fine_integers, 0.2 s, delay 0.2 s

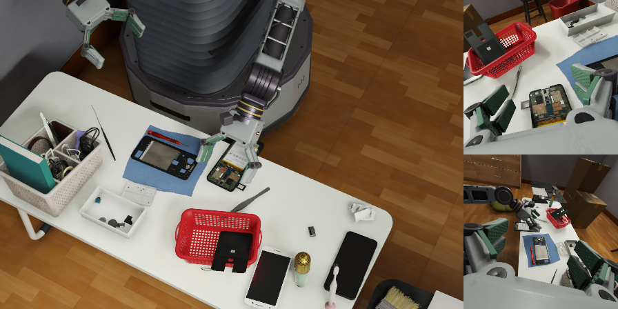R 491 54 263, 21 86 -47, 96 -26 -6, 112. L 556 345 44, 78 -4 -63, -4 -100 1, 108. Camera 1414 900 1558, -49 -30 -82, -48 87 -3
49139,5433,26312,-18029,-13272,-10327,11190,55648,34476,4417,28100,-505,13450,10765

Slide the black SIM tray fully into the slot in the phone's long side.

49146,5428,26327,-18021,-13277,-10339,11194,56294,35241,2265,27948,-383,13422,10767
